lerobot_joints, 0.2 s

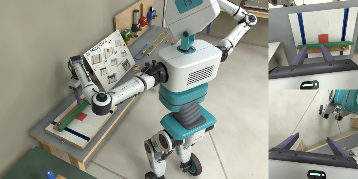R joints 156 67 -115 111 126 -115 46, 310 -340 292, -1 0 -100, 0 100 0, 128. L joints 89 108 -77 109 93 -101 38, 268 559 100, 0 1 -100, -60 80 1, 62. Torso joints 329. Base. Camera -721 755 965, 68 -37 -63, -48 -88 0
{"right_j1.pos": 155.6, "right_j2.pos": 67.4, "right_j3.pos": -115.4, "right_j4.pos": 110.6, "right_j5.pos": 126.4, "right_j6.pos": -115.1, "right_j7.pos": 45.9, "right_grip.pos": 100, "left_j1.pos": 89.0, "left_j2.pos": 107.8, "left_j3.pos": -77.3, "left_j4.pos": 108.7, "left_j5.pos": 93.3, "left_j6.pos": -101.1, "left_j7.pos": 37.8, "left_grip.pos": 48, "t1.pos": 329.1, "forward.pos": 0.0, "left.pos": 0.0, "turn_left.pos": 0.0}

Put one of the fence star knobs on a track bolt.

{"right_j1.pos": 155.6, "right_j2.pos": 67.5, "right_j3.pos": -115.4, "right_j4.pos": 110.6, "right_j5.pos": 126.4, "right_j6.pos": -115.1, "right_j7.pos": 45.9, "right_grip.pos": 100, "left_j1.pos": 88.1, "left_j2.pos": 103.8, "left_j3.pos": -76.1, "left_j4.pos": 115.0, "left_j5.pos": 95.4, "left_j6.pos": -100.6, "left_j7.pos": 49.3, "left_grip.pos": 48, "t1.pos": 329.1, "forward.pos": 0.0, "left.pos": 0.0, "turn_left.pos": 0.0}
